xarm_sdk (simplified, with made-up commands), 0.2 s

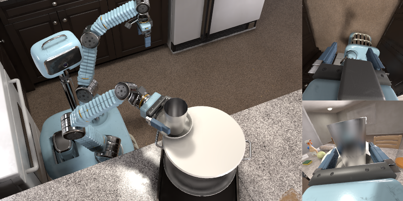R 287 -492 1229, 51 -86 4, -86 -51 1, 94. L 425 202 960, 0 0 -100, 0 -100 0, 94. Camera -6 -1071 2223, 20 56 -81, 93 -37 -3
right.set_servo_cartesian([286.8, -491.9, 1228.5, 9.4, -87.9, 111.2])
right.set_gripper_position(850)
left.set_servo_cartesian([424.9, 202.3, 960.0, -180.0, 0.1, 0.0])
left.set_gripper_position(850)

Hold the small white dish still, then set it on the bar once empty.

right.set_servo_cartesian([285.3, -491.4, 1228.0, 6.8, -87.7, 113.9])
left.set_servo_cartesian([424.8, 202.5, 960.0, -180.0, 0.0, 0.0])
